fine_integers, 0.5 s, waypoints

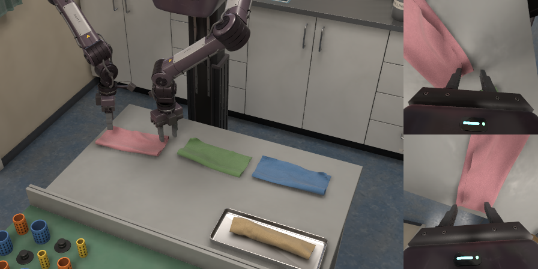R 443 -152 902, 12 2 -99, 85 52 11, 64. L 391 62 863, 2 0 -100, -84 55 -1, 44. Base. Camera 1716 819 2069, -71 -33 -62, -41 91 -1
44279,-15163,90189,14951,26469,1155,6374,39072,6150,86334,-14900,27487,-106,4354,0,0,0

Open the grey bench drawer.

41682,-15842,92404,17310,24829,1525,5954,37088,7543,86724,-15529,26869,-301,4353,0,75,2
